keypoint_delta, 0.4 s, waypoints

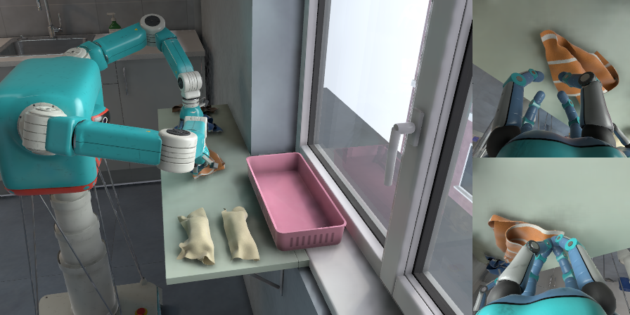R -143 729 1287, -7 92 38, -100 -7 -2, 0, tips 0 -3 123, 7 0 124, 0 10 125, -7 0 119. L -169 687 1470, -1 100 0, 98 1 21, 35, tips 0 24 123, 24 0 123, 0 -24 123, -24 0 123. Base. Camera 768, 0 47 88, 100 1 0

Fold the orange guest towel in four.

R503501486497496506497496506t500522483i467500473m500465472r521500483 L495514466503500501494500499t500500500i500500499m500500500r499500501 B500500500
